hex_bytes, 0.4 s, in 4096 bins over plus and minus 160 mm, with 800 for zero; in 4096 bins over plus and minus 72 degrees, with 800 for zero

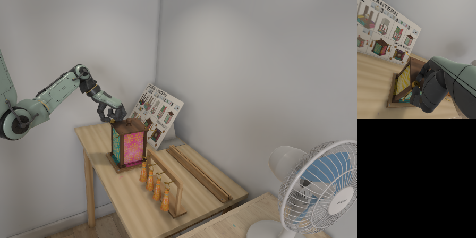R -262 468 995, 5 100 1, 99 -5 15, 7, tips 22 38 128, 24 74 130, 8 54 76, -14 52 68. Base. Camera 660, 4 39 92, 99 -10 0

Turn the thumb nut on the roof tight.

7FF7FC8017FD7FA848EAF7F47C08127F8841813800800800800800800800800800
